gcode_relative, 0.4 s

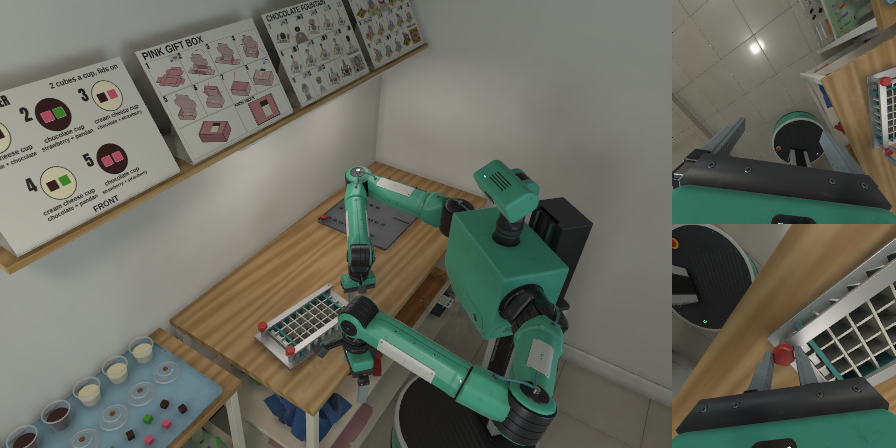R 431 -205 74, 0 0 -100, 100 3 0, 30. L 587 274 320, 0 0 -100, 0 -100 0, 110. Base. Camera 841 994 1329, -21 -78 -59, -97 25 2

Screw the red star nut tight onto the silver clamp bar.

T1 G91 G1 X0.4 Y0.3 Z0.0 A-0.1 B-0.1 C3.0 S40.2
